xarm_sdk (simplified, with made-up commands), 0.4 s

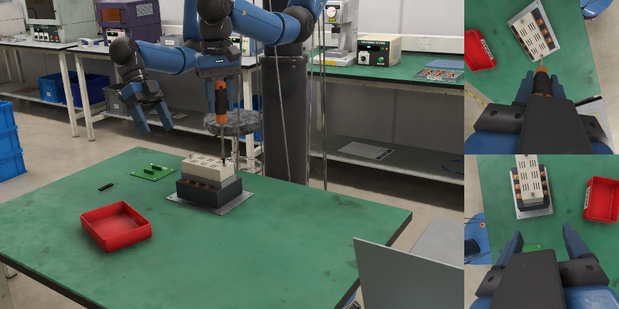R 515 -235 162, 32 46 -83, 92 -37 15, 76. L 593 -36 246, 1 1 -100, -47 88 0, 31. Base. Camera 1668 281 560, -90 -25 -36, -25 97 -5
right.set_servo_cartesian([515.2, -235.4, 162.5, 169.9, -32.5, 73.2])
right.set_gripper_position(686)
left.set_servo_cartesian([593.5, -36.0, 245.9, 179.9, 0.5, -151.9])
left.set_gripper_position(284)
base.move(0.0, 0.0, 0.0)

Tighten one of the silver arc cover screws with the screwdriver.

right.set_servo_cartesian([514.5, -235.3, 163.1, 169.8, -32.5, 73.3])
left.set_servo_cartesian([592.9, -36.0, 249.7, 180.0, 0.4, -104.5])
left.set_gripper_position(3)
base.move(0.1, 0.1, 0.0)
